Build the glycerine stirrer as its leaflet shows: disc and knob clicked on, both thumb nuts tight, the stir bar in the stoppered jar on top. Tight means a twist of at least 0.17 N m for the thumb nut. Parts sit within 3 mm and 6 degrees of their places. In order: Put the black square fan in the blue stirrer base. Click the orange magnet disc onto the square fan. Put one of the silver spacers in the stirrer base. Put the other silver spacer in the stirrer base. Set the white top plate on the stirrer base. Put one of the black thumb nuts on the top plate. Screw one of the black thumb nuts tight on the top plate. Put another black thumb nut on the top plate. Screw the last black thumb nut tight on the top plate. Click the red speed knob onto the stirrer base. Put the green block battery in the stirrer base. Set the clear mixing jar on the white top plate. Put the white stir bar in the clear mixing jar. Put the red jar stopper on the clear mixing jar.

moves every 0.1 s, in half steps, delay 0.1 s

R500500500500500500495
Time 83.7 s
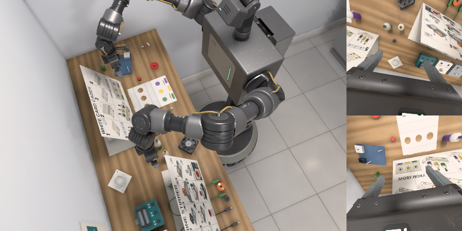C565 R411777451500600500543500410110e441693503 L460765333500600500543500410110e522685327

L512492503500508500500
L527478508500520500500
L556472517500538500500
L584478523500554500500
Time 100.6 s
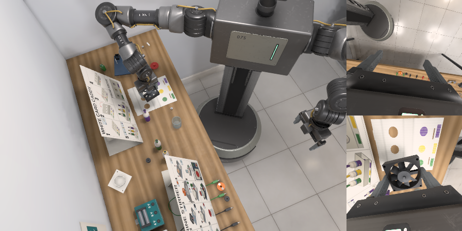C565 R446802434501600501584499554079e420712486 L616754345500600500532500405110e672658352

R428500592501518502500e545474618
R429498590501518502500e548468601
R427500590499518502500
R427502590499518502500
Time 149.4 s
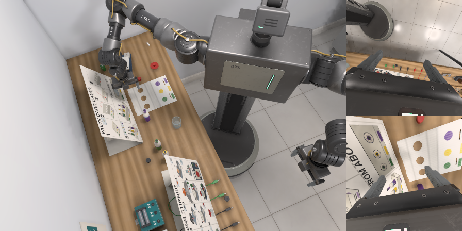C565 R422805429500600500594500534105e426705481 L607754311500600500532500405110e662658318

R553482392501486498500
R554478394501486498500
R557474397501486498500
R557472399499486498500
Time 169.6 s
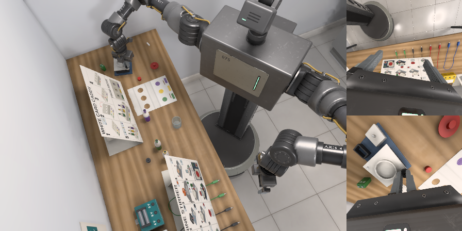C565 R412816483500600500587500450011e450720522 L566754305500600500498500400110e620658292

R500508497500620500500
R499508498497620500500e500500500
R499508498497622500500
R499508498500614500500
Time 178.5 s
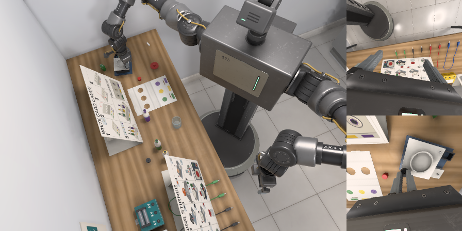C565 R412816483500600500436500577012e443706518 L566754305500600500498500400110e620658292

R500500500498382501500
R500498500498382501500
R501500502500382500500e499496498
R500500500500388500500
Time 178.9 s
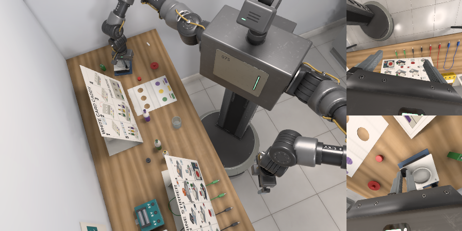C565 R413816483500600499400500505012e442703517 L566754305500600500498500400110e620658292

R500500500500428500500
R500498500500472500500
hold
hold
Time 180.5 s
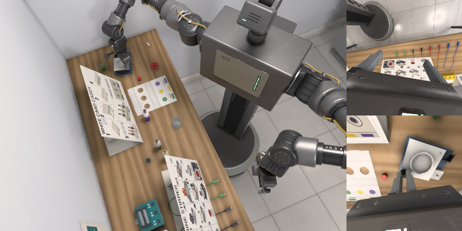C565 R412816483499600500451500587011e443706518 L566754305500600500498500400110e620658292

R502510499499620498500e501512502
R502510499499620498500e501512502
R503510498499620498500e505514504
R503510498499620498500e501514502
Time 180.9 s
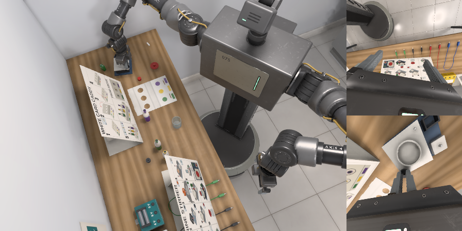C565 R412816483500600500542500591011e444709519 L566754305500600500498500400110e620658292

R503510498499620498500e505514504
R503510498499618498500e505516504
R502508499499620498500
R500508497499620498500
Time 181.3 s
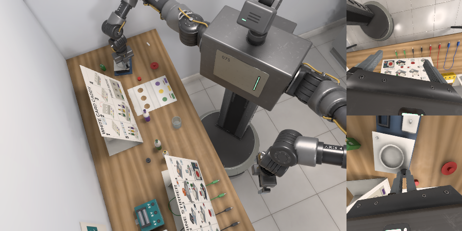C565 R412816483500600500592500540011e445711520 L566754305500600500498500400110e620658292

R500508497500620500500e505514504
R500508497500620500500e505516504
R500508497497620500500e509518506
R500508497497620500500e508518504
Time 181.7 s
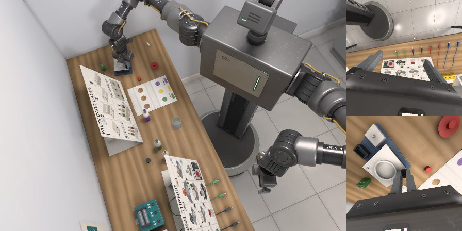C565 R413816483500600500587500450011e447714521 L566754305500600500498500400110e620658292

R499508498500620500500e504514502
R499508498500620500500e503516500
R499508498499620498500e508520504
R499508498497612500500e507518503
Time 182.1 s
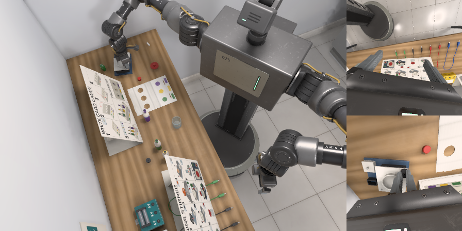C565 R413816483500600500521500402011e448717522 L566754305500600500498500400110e620658292

R499502498500574500500e504508502
R500494500500524500500
R500494500500460500500
R500496500498412501500e501490502
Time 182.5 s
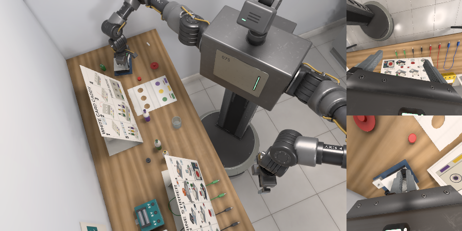C565 R412816483500600500480500402012e449718522 L566754305500600500498500400110e620658292

R502498499500386500500
R500498500500382500500e492484496
R500500500500382500500
R499500498500380500500e496490498
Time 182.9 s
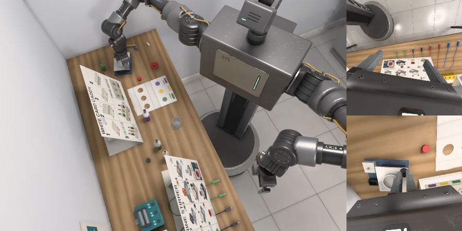C565 R413816483500600500547500412012e448715522 L566754305500600500498500400110e620658292

R500500500500382500500
R500500500500382500500
R501500502500380500500e495488496
R502500499498382501500
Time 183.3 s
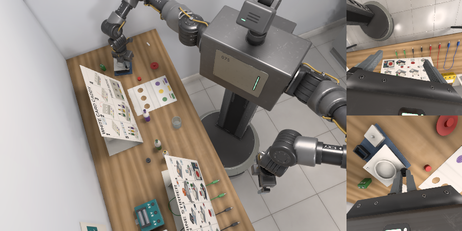C565 R412816483500600500597500476012e446712521 L566754305500600500498500400110e620658292

R500500500498380501500
R500500500501382502500e494486495
R500500500501382502500
R499500498500382500500e497494495
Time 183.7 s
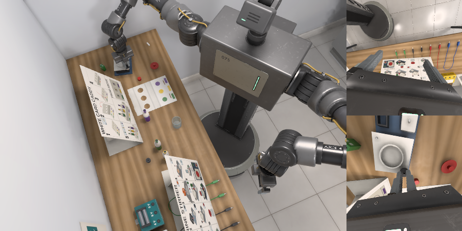C565 R413816483500600500583500556012e445710520 L566754305500600500498500400110e620658292

R500500500500380500500
R500500500500382500500
R503498500500382500500e495490496
R500500500500382500500
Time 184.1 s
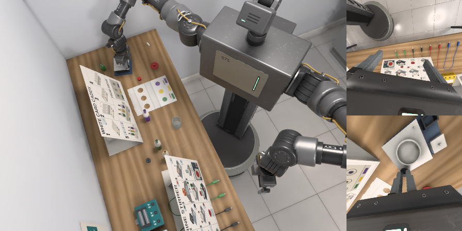C565 R412816483500600500504500600012e444707519 L566754305500600500498500400110e620658292

R500500500498382501500
R500500500498382501500e496492498
R502500499500382500500
R500500500500380500500e495492496
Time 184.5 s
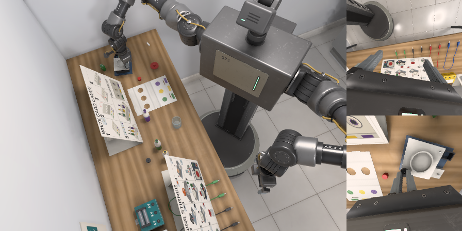C565 R412815483500600500429500570012e443705518 L566754305500600500498500400110e620658292

R501502502500382500500
R500498500498384501500e498492497
R500498500500382500500
R500498500500388500500e500498500
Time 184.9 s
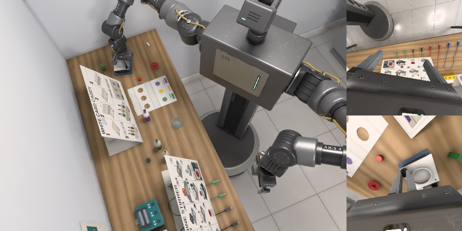C565 R412816483500600499400500495012e442703517 L566754305500600500498500400110e620658292

R500500500500428500500
R500500500500472500500
hold
hold
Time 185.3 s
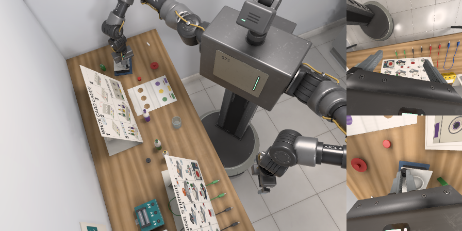C565 R412816483500600500411500454012e442704517 L566754305500600500498500400110e620658292

R500508500
R500514500500508500500
R500512500500546500500
R500510500500588500500
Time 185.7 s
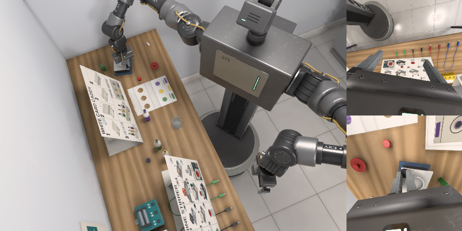C565 R412816483500600500410500456012e441704516 L566754305500600500498500400110e620658292

R500510500500614500500
R500510500500620500500e503512505
R500510500500620500500e505514507
R500510500499620498500e505514504
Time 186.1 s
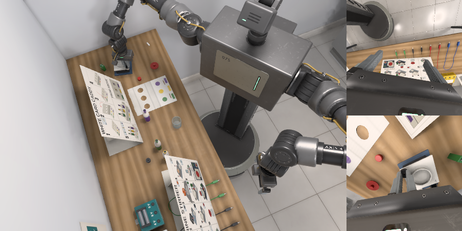C565 R412816483500600500406500533011e442705517 L566754305500600500498500400110e620658292

R500510500499620498500e502510503
R502510499500620500500e504512502
R500510500500618500500e502510503
R500510500499618498500e504510502
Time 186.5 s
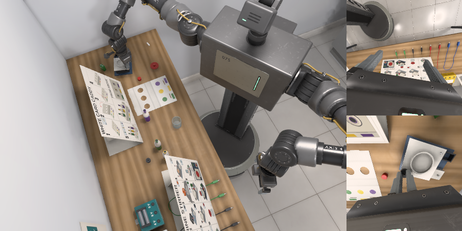C565 R412817483500600500452500588012e443707518 L566754305500600500498500400110e620658292

R501510502499620498500e502510503
R503510500500620500500e505512504
R503510500500622500500e506516505
R502510499499622498500
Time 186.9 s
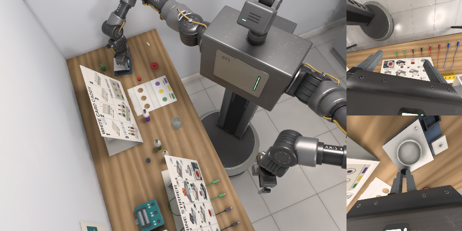C565 R412817483499600500542500591012e444709519 L566754305500600500498500400110e620658292

R502510499499620498500
R502510499499618498500e505514504
R502508499499618498500e505516504
R502508499499620498500e505514504
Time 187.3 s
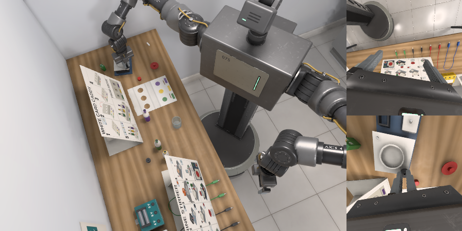C565 R412817483500600500595500531011e445712520 L566754305500600500498500400110e620658292

R502508499500620500500e505512504
R502508499500620500500e505514504
R500508497500620500500e504518502
R500508497499620498500e508520504
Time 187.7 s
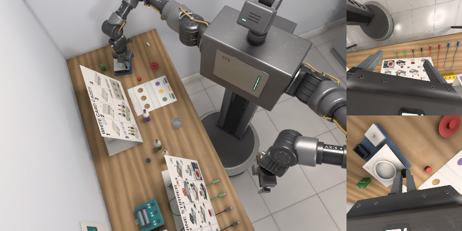C565 R412817483500600500591500459011e446713521 L566754305500600500498500400110e620658292

R500508497497620500500
R500508497498620501500
R500508497500618500500e504516502
R499508498499612498500e507522503
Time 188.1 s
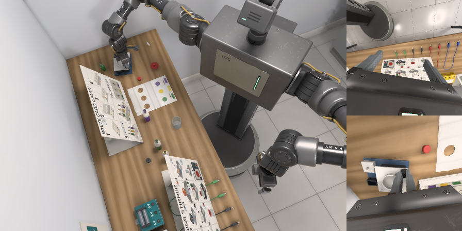C565 R413817483499600500521500402011e448717522 L566754305500600500498500400110e620658292

R499502498499572498500
R499494498500524500500
R500494500500460500500
R502496499498412501500
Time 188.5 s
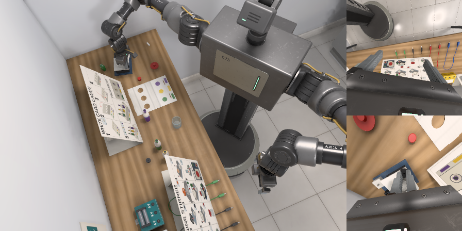C565 R412816483500600500480500402012e449719522 L566754305500600500498500400110e620658292

R502498499498386501500e497486500
R501498502500384500500
R500500500500382500500e496490498
R500500500500380500500
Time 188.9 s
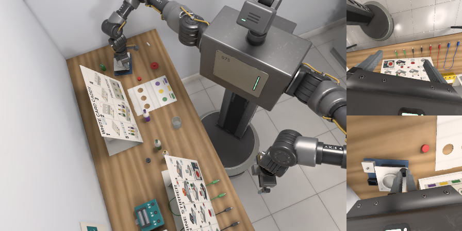C565 R413816483500600500557500418012e448715522 L566754305500600500498500400110e620658292

R500500500500382500500
R500500500501382502500e491484494
R500500500501382502500
R500500500500382500500e499492498
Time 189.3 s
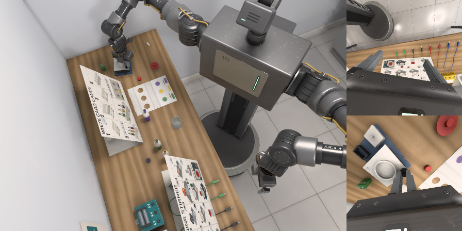C565 R412816483500600500599500487012e446712521 L566754305500600500498500400110e620659292

R500500500500382500500
R500500500500382500500
R500500500500382500500e495490496
R502500499500382500500
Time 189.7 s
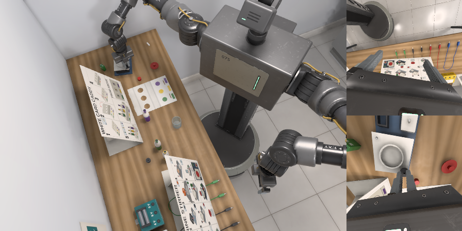C565 R412816483500600500583500556012e445710520 L566754305500600500498500400110e620658292

R502500499498380501500
R500498500498382501500e494490499
R500500500500382500500
R500500500501382502500
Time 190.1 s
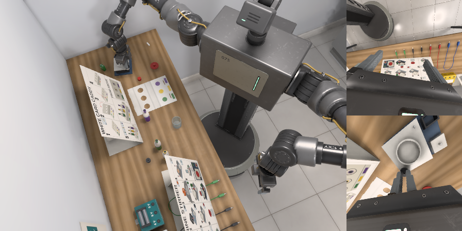C565 R412816483500600499504501600012e444708519 L566754305500600500498500400110e620658292

R500500500500382500500e496492498
R500500500500380500500
R500500500500382500500
R501500502500382500500e495492496
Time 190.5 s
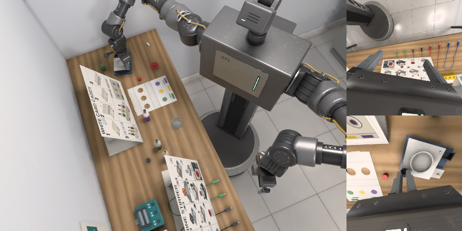C565 R412816483500600500429500570012e443705518 L566754305500600500498500400110e620658292

R500500500498382501500
R500500500498382501500
R503500500500380500500e498494497
R500498500500388500500
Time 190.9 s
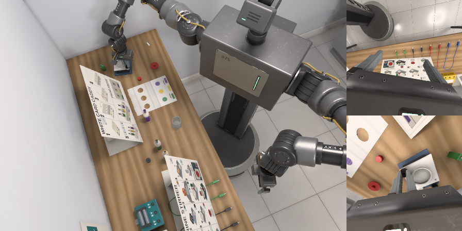C565 R412816483500600500400500506012e442704517 L566754305500600500498500400110e620658292

R500498500500428500500
R500500500500470500500
hold
hold
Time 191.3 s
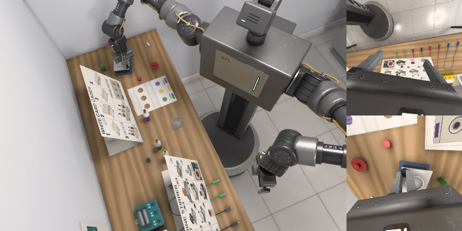C565 R413816483500600500411500454012e442703516 L566754305500600500498500400110e620659292

hold
R500506500
R500512500500508500500
R500512500500546500500
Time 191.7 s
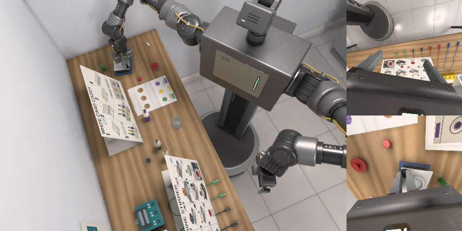C565 R413817483500600500410500456012e441704516 L566754305500600500498500400110e620659292

R500510500500588500500e502512503
R500510500500612500500
R500510500500620500500
R500510500499622498500
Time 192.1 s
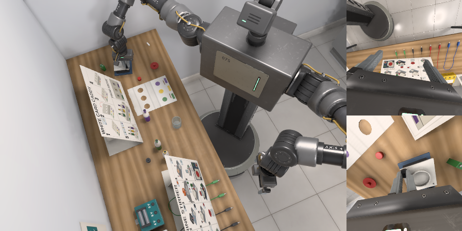C565 R412817483500600500403500523011e442705517 L566754305500600500498500400110e620659292

R500510500499620498500e503512505
R500510500500618500500e505516507
R501510502500620500500e506514508
R501508502499620498500e503510505
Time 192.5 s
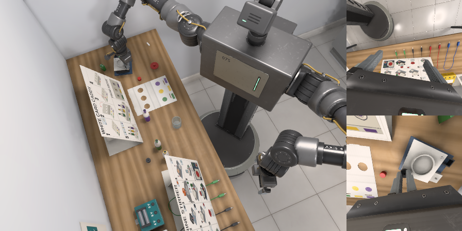C565 R412817483499600500451500587011e443707518 L566754305500600500498500400110e620658292

R501508502499620498500e503510505
R503508500500620500500e502512503
R503508500500620500500e505514504
R503508500499620498500e501512502
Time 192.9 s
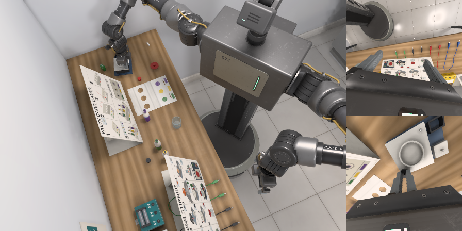C565 R412817483499600500522500598012e444708519 L566754305500600500498500400110e620658292

R503508500499620498500e505514504
R503508498499622498500
R502508496499620498500
R499508496497618500500e504516502
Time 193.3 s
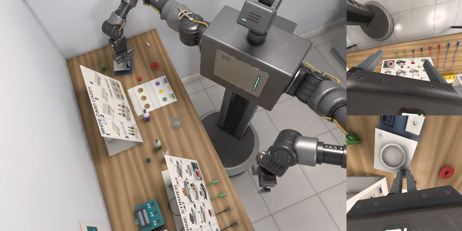C565 R413817483500600500592500540012e445711520 L566754305500600500498500400110e620658292

R498508497500618500500e505516504
R499508498500620500500e504516502
R500508500499620498500e504514502
R497508500498618501500e504514502
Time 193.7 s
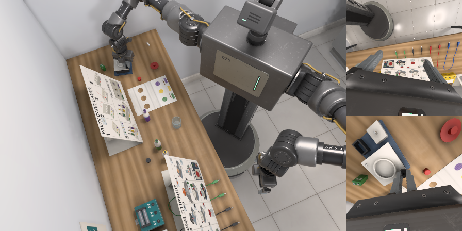C565 R413817483500600500591500459011e447714521 L566754305500600500498500400110e620658292

R497508500500620500500e508520504
R497508500499618498500
R497508500498620501500
R498508501500618500500e508518504
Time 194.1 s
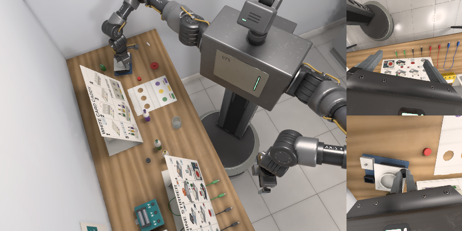C565 R412817483500600500531500405012e448717521 L566754305500600500498500400110e620658292

R501508502499612498500e507520503
R499502498499572498500e508514504
R500494500500532500500
hold
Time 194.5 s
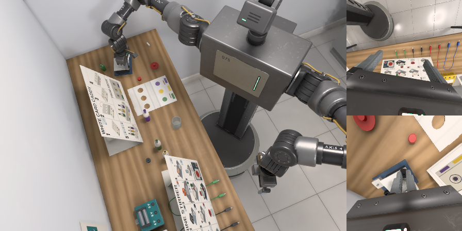C565 R412816483500600500478500402012e449719522 L566754305500600500498500400110e620658292

hold
R501498502
hold
hold
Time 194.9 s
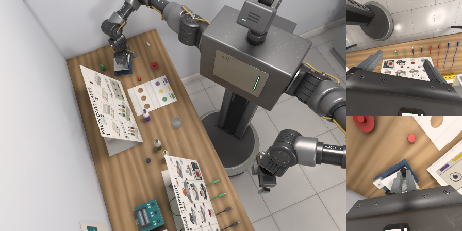C565 R413816483500600500478500402012e449719522 L566754305500600500498500400110e620658292

R499500498500454500518
R499498498500408500500
R502498499500384500500e492486496
R502500499500384500500
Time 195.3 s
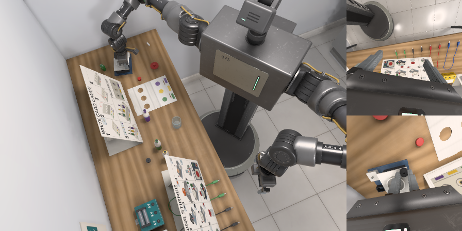C565 R412816483500600500528500404030e448717522 L565754305500600500498500400110e620658292

R501500502500382500500
R500500500500382500500e496488498
R500500500500384500500
R500500500498382501500
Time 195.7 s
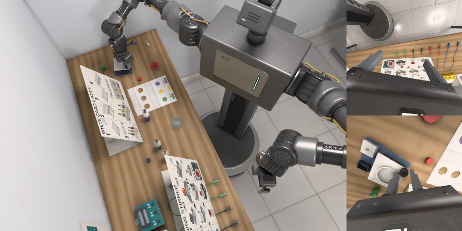C565 R413816483500600500590500456030e447714521 L566754305500600500498500400110e620658292

R500500500500382500500e496488498
R500500500501382502500
R500500500501384502500
R501500502500382500500
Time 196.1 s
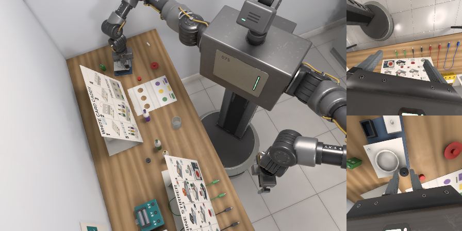C565 R413816483500600500594500535030e446711520 L566754305500600500498500400110e620658292

R500500500500382500500e494490495
R499500498500384500500
R500500500498382501500e498494497
R500500500500390500500
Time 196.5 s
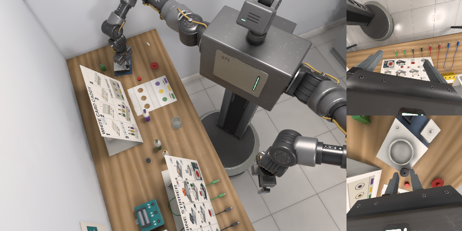C565 R412816483500600500537500593030e444709519 L566754305500600500498500400110e620658292

R501504502500428500500
R502508499
R500512500
R500512500
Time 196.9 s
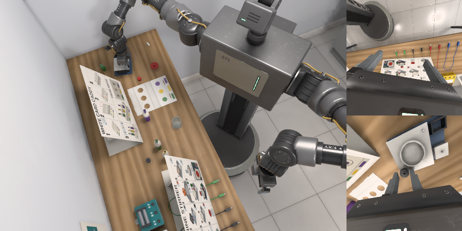C565 R413817483500600500506500600030e443708518 L566754305500600500498500400110e620658292

R500508500
hold
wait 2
R500500500500500500484
hold
